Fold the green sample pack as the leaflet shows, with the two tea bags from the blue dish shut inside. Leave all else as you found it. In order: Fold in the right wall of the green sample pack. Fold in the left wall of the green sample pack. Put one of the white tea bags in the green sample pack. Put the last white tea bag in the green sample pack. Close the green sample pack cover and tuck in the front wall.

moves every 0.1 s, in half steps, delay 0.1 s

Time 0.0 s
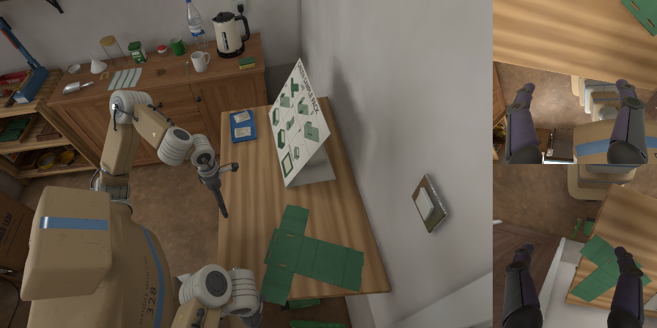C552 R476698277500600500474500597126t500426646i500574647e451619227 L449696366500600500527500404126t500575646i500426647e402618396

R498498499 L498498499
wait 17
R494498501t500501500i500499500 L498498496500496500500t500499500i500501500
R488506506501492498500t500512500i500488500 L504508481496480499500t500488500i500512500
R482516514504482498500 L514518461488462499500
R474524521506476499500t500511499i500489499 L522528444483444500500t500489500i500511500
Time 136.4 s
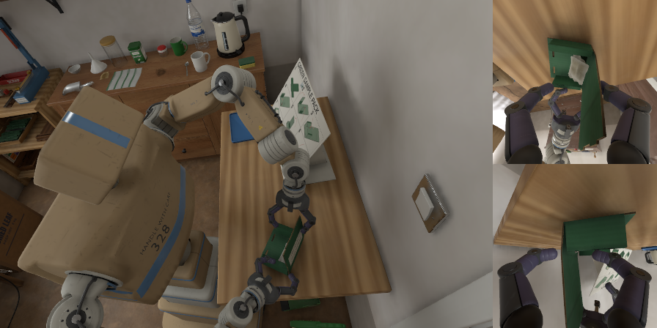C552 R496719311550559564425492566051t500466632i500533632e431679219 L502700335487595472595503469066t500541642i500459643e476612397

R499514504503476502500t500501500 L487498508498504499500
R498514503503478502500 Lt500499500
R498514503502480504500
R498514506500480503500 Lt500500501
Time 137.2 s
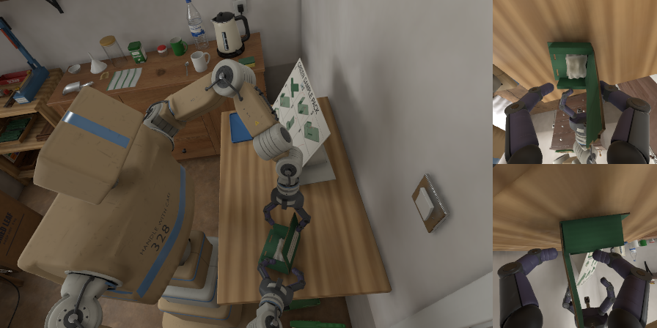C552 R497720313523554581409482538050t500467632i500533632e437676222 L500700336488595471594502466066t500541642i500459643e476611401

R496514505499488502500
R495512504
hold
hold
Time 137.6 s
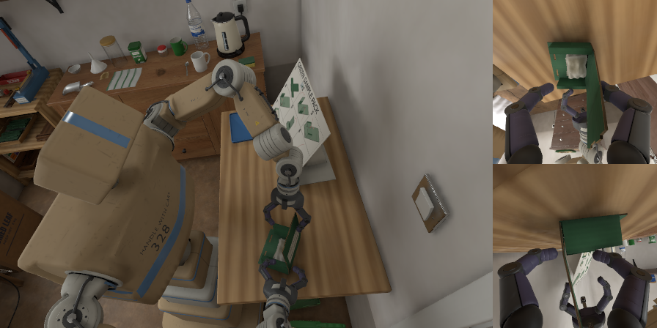C552 R497720314516554583407480531051t500467632i500534632e440674224 L500700336488595471594502466066t500542642i500459643e476611401

hold
L499500502
L502500501
L500500503
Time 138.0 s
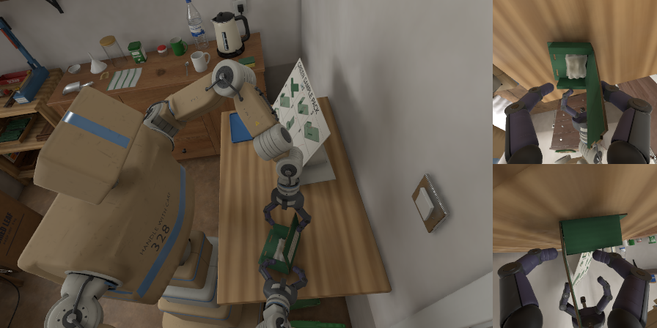C552 R497720314516554583407480531051t500467632i500534632e440674224 L500700336488595471594502466066t500542642i500459643e476611401

hold
Ri500500503
hold
Lt500499501
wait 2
L515496494499492502500t500499500
L526494482496488502500
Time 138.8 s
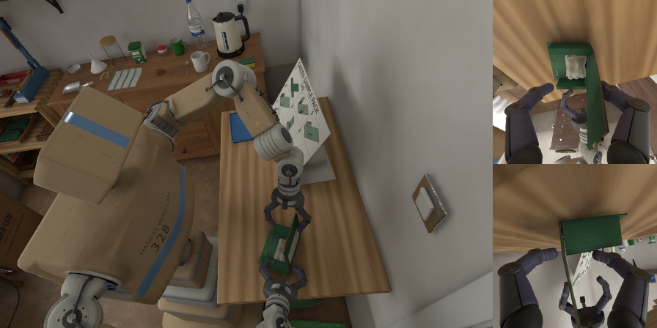C552 R497720314516554583407480531050t500467632i500533632e440674224 L501700336488595471594502466067t500542643i500459643e476612401

L517492458492492501500
L495490436487498500500t500499499
L477488428484500501500
L465486436487502500500
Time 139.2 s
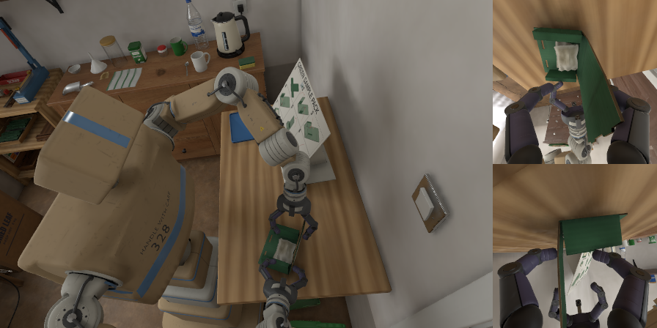C552 R497720314516554583407480531050t500467632i500533632e440674224 L504699327488593465596502472066t500541642i500459643e477615396

L458484466492502501500
Ri500500502 L452486497t500501500
L452492514498500499500
L457498518
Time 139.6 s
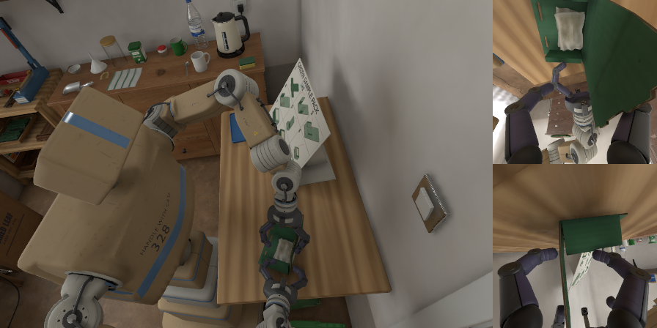C552 R497720314516554583407480531051t500467632i500534632e440674224 L496696319487591460596501470066t500541642i500459643e477615396

L460504517
L462506517e500494517
L461510518501500506500e500498513
L461514518503500512500t500498500
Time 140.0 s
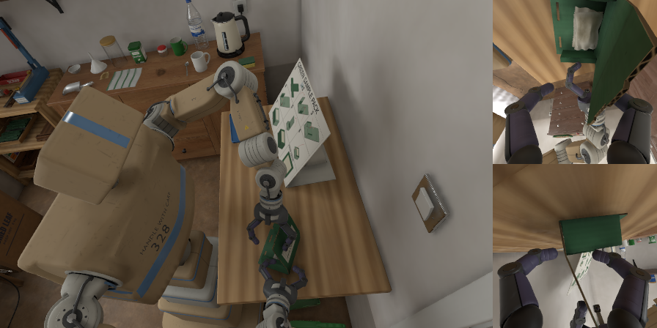C552 R497720314516554583407480531050t500467632i500533632e440674224 L487697322488591460596500471068t500543642i500459643e477613401

L465516516506500519500t500497500
L469516514506502522500
Ri500501501 L479512512507500528500t500497500
L487508508507500530500t500496500
